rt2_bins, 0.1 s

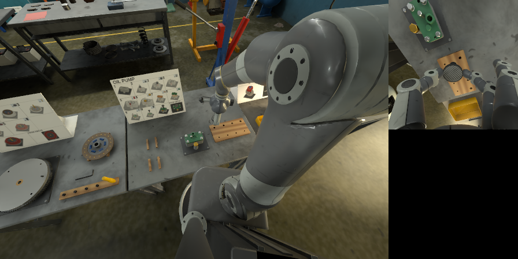R 452 102 179, 1 0 -100, 100 -1 1, 43, tips 0 -35 176, 30 98 175, 0 31 178, -30 94 177. Base. Head 8 60. Camera 6 166 791, 50 7 -87, 14 -99 0

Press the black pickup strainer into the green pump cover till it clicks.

0 118 144 129 128 128 128 209 128 128 128 128 128 128 128 128 128 128 128 128 128 128 128 128 128
